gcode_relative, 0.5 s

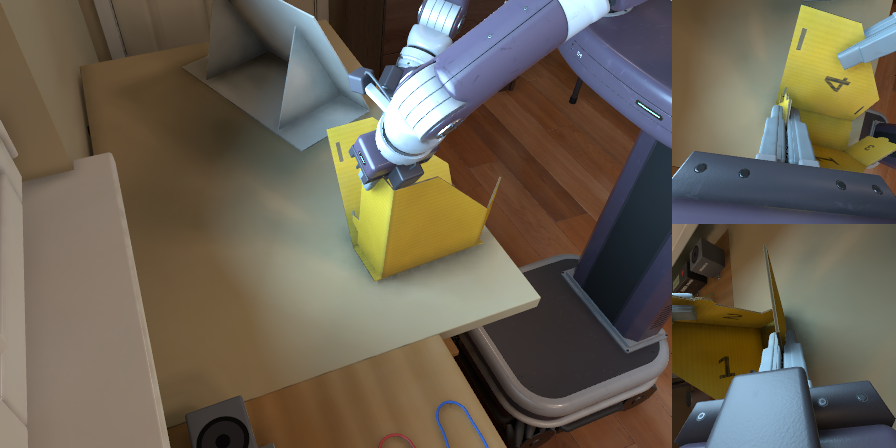R 498 -105 132, 62 43 -66, 3 -85 -52, 7. L 572 20 185, 4 -49 -87, -99 -11 1, 6. Base. Camera 836 564 729, -25 -64 -73, -93 36 0

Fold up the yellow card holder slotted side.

T1 G91 G1 X-1.1 Y4.1 Z2.7 A-2.1 B-0.2 C0.0 S0.4
T2 G91 G1 X-2.2 Y-4.1 Z-1.8 A1.4 B0.3 C-2.0 S0.0
